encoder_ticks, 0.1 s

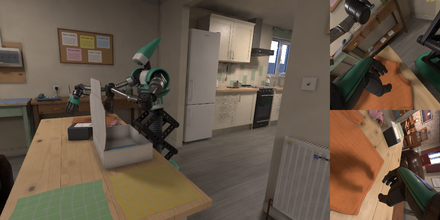R joints 72 17 -56 63 72 -61 -62, 669 -24 869, 39 -6 -92, 8 100 -3, 34, tips 15 23 124, 21 71 126, 4 71 125, -12 72 122, -27 74 109. L joints 61 45 -61 118 86 -70 -31, 382 28 871, -1 0 -100, 6 100 0, 34, tips 15 -22 124, 21 -72 125, 4 -71 125, -12 -72 122, -27 -74 109. Torso joints 219. Base. Camera 679 1510 1205, -46 -86 -21, -88 46 3
2869,2245,1415,2765,2864,1355,1345,34,15,23,124,21,71,126,4,71,125,-12,72,122,-27,74,109,2738,2559,1358,3395,3022,1249,1700,34,15,-22,124,21,-72,125,4,-71,125,-12,-72,122,-27,-74,109,219,0,0,2048

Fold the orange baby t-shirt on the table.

2872,2240,1413,2765,2861,1354,1352,34,15,22,124,21,71,126,4,71,125,-12,73,122,-28,74,109,2739,2566,1364,3393,3038,1242,1681,35,15,-23,124,21,-72,125,4,-71,125,-12,-72,122,-27,-74,109,219,0,0,2048
